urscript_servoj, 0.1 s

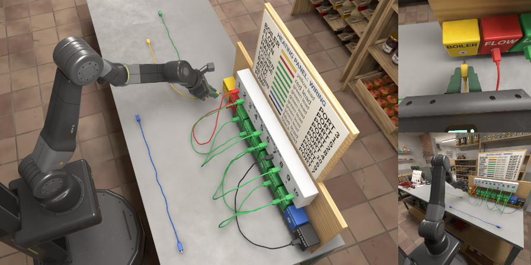R joints -21 42 83 -37 23 52, 722 147 97, 62 -1 -79, -2 -100 0, 13. Torso joints 409. Base. Camera 377 -622 1178, 18 49 -85, 94 -35 0
servoj([-0.3731, 0.7414, 1.4427, -0.6420, 0.4031, 0.9142])
rq_move(225)
set_torso([0.409])
set_base([0.000, 0.000, 0.0000])

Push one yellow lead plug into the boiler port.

servoj([-0.3703, 0.7573, 1.4100, -0.6156, 0.4163, 0.8834])
rq_move(255)
set_base([0.000, 0.000, 0.0002])
